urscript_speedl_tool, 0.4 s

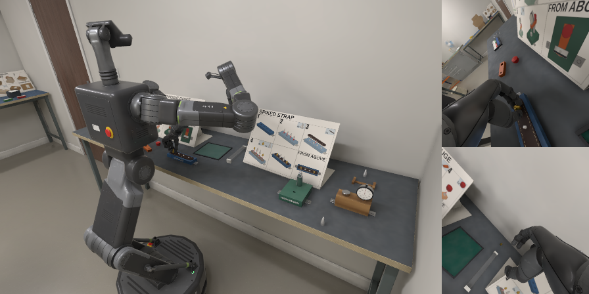R 37 398 1249, 0 100 1, 36 -1 93, 47, tips 15 16 125, 24 78 125, 7 78 125, -10 41 66, -22 40 59. L -319 660 1286, 0 100 0, 81 0 -59, 6, tips 14 -36 124, 23 -57 125, 6 -57 125, -10 -43 56, -22 -42 51. Base. Camera 699, -3 45 89, 100 7 0

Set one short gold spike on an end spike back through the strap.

speedl(in_tool([0.000, 0.000, 0.000, 0.00, 0.00, 0.00]), a=5) # right
rq_move(129) # right
set_thumb([0.000, 0.000, 0.000]) # right
set_index([0.000, 0.000, 0.000]) # right
set_middle([0.000, 0.000, 0.000]) # right
set_ring([0.000, 0.000, 0.000]) # right
set_little([0.000, 0.000, 0.000]) # right
speedl(in_tool([0.001, 0.000, 0.000, 0.00, 0.00, -0.02]), a=5) # left
rq_move(238) # left
set_thumb([0.002, 0.023, 0.005]) # left
set_index([0.001, -0.011, 0.002]) # left
set_middle([0.001, -0.012, 0.004]) # left
set_ring([0.000, 0.000, 0.000]) # left
set_little([0.000, 0.000, 0.000]) # left
set_base([0.000, 0.000, 0.000])
